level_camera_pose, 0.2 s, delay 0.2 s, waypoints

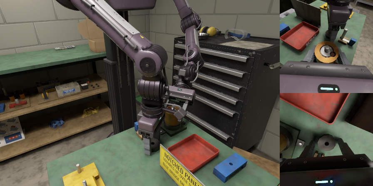R 26 403 431, 0 100 0, -43 0 -90, 70. L 101 361 519, -43 55 -72, -86 0 51, 57. Base. Camera 1197, -2 44 90, 100 4 0
R507601358500600500457500410070 L525590380457555428414500551057 B500500500

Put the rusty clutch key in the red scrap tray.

R505583364507599490450494414036 L525579380457555428414500552047
